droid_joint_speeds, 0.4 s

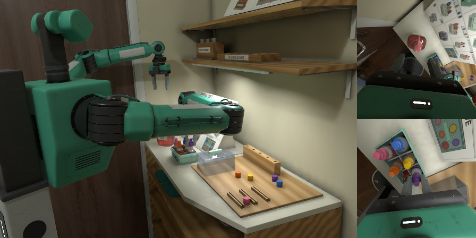R joints 81 20 -85 88 -98 92 -159, 612 -34 896, -1 -1 -100, 73 -69 0, 24. L joints 114 34 -103 72 109 -96 -124, 699 253 1128, 1 -1 -100, 33 -94 1, 64. Torso joints 596. Base. Camera -316 -936 1347, 67 70 -25, 71 -70 -6

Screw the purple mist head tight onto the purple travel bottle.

[-0.04, 0.00, -0.03, -0.02, -0.04, -0.04, -0.01, 1.00, 0.00, 0.00, 0.00, 0.00, 0.00, 0.00, 0.00, 0.42, 0.000, 0.000, 0.000, 0.000]
